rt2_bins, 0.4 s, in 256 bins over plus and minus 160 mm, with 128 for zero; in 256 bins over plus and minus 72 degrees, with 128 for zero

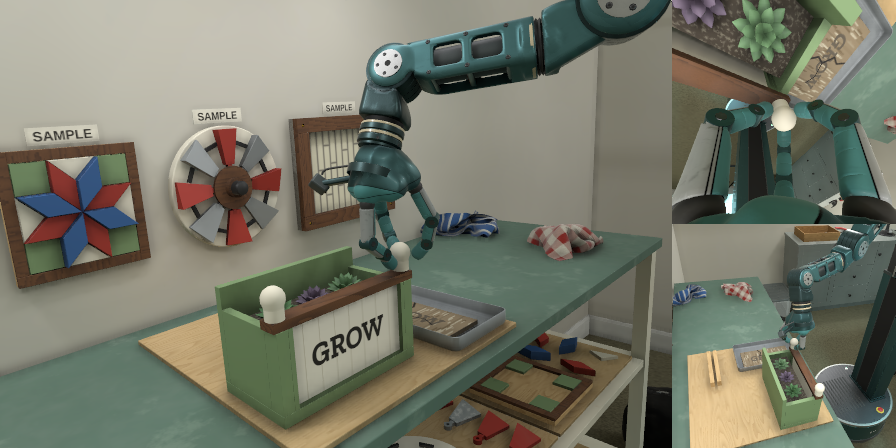R 576 202 172, -2 -27 -96, -6 -96 27, 29, tips 0 -24 152, 20 11 152, -19 11 152. Base. Camera 164 751 361, 68 -70 -21, -72 -69 -7

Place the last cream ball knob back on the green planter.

0 128 128 128 128 128 212 205 128 128 128 128 128 128 128 128 128 128 128 128
